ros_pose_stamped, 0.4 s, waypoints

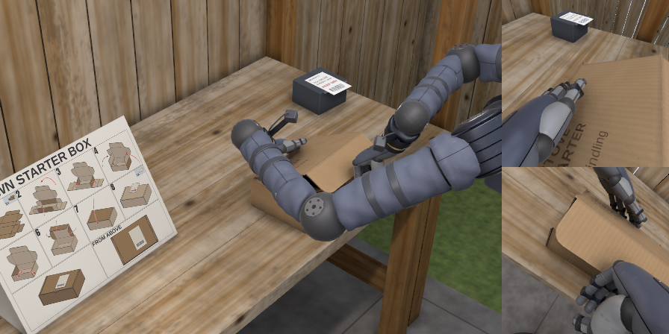R 359 148 101, -24 6 -97, 97 12 -23, 9, tips 15 34 124, 21 59 126, 4 56 125, -12 60 122, -28 63 110. L 539 189 82, -50 -35 -79, -71 69 15, 30, tips 56 -104 74, 26 -144 96, 3 -154 100, -19 -143 100, -39 -120 89. Base. Camera -476 1336 1180, 59 -57 -58, -69 -72 1
right_pose: {position: {x: 0.3593, y: 0.1479, z: 0.1006}, orientation: {x: -0.662, y: -0.739, z: 0.058, w: 0.112}}
right_gripper: {position: 0.0086}
right_thumb: {thumb_x: 0.0149, thumb_y: 0.0341, thumb_z: 0.1243}
right_index: {index_x: 0.0209, index_y: 0.0593, index_z: 0.1258}
right_middle: {middle_x: 0.0041, middle_y: 0.0561, middle_z: 0.1246}
right_ring: {ring_x: -0.0123, ring_y: 0.0598, ring_z: 0.1217}
right_little: {little_x: -0.0278, little_y: 0.0626, little_z: 0.1096}
left_pose: {position: {x: 0.5386, y: 0.1895, z: 0.0824}, orientation: {x: 0.393, y: -0.861, z: 0.058, w: 0.319}}
left_gripper: {position: 0.0305}
left_thumb: {thumb_x: 0.0557, thumb_y: -0.1039, thumb_z: 0.0744}
left_index: {index_x: 0.0263, index_y: -0.1444, index_z: 0.0958}
left_middle: {middle_x: 0.0029, middle_y: -0.1544, middle_z: 0.1000}
left_ring: {ring_x: -0.0189, ring_y: -0.1432, ring_z: 0.0998}
left_little: {little_x: -0.0394, little_y: -0.1199, little_z: 0.0890}
base: {forward: 0.0000, left: 0.0000, turn_left: 0.000}

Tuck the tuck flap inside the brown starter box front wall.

right_pose: {position: {x: 0.3890, y: 0.1503, z: 0.1020}, orientation: {x: -0.666, y: -0.739, z: 0.036, w: 0.092}}
right_gripper: {position: 0.0117}
right_thumb: {thumb_x: 0.0148, thumb_y: 0.0336, thumb_z: 0.1247}
right_index: {index_x: 0.0210, index_y: 0.0596, index_z: 0.1256}
right_middle: {middle_x: 0.0041, middle_y: 0.0627, middle_z: 0.1257}
right_ring: {ring_x: -0.0123, ring_y: 0.0596, ring_z: 0.1216}
right_little: {little_x: -0.0277, little_y: 0.0625, little_z: 0.1096}
left_pose: {position: {x: 0.5368, y: 0.1888, z: 0.0817}, orientation: {x: 0.389, y: -0.862, z: 0.057, w: 0.320}}
left_gripper: {position: 0.0293}
left_thumb: {thumb_x: 0.0556, thumb_y: -0.1043, thumb_z: 0.0746}
left_index: {index_x: 0.0273, index_y: -0.1429, index_z: 0.0972}
left_middle: {middle_x: 0.0061, middle_y: -0.1530, middle_z: 0.1027}
left_ring: {ring_x: -0.0168, ring_y: -0.1465, ring_z: 0.0945}
left_little: {little_x: -0.0404, little_y: -0.1230, little_z: 0.0849}
base: {forward: 0.0001, left: 0.0000, turn_left: 0.000}
